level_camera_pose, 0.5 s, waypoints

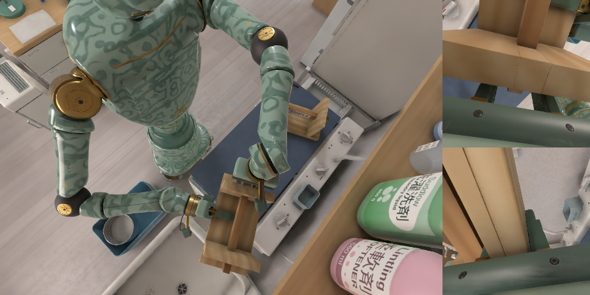R 94 692 -19, 96 0 -27, 0 100 1, 26. L 124 624 81, -4 99 -12, -96 0 28, 40. Base. Camera 1776, 7 95 29, 100 -7 0
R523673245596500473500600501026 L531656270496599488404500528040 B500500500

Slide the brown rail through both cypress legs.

R523672245596499473501600500016 L544657303500599485401502512036
